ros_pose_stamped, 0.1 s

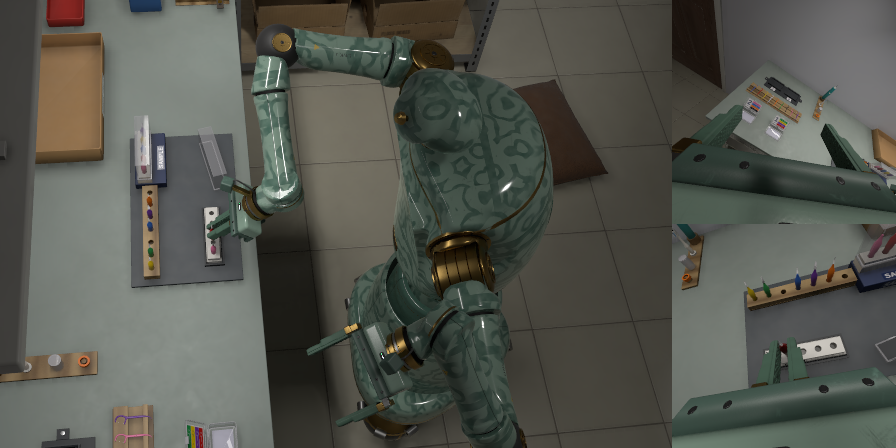R 561 -12 860, 70 1 -72, 2 -100 0, 11. L 382 472 1196, 83 17 -53, 31 -93 19, 110. Base. Camera 536 965 2573, -12 -49 -86, -99 10 8
right_pose: {position: {x: 0.5609, y: -0.0121, z: 0.8600}, orientation: {x: -0.927, y: -0.008, z: -0.375, w: 0.004}}
right_gripper: {position: 0.0108}
left_pose: {position: {x: 0.3823, y: 0.4722, z: 1.1964}, orientation: {x: 0.854, y: 0.187, z: 0.486, w: 0.008}}
left_gripper: {position: 0.1100}
base: {forward: 0.0000, left: 0.0000, turn_left: 0.000}

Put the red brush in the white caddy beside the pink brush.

right_pose: {position: {x: 0.5608, y: -0.0125, z: 0.8516}, orientation: {x: -0.927, y: -0.008, z: -0.376, w: 0.005}}
right_gripper: {position: 0.0080}
left_pose: {position: {x: 0.3823, y: 0.4722, z: 1.1965}, orientation: {x: 0.854, y: 0.187, z: 0.486, w: 0.008}}
base: {forward: 0.0000, left: 0.0002, turn_left: 0.000}
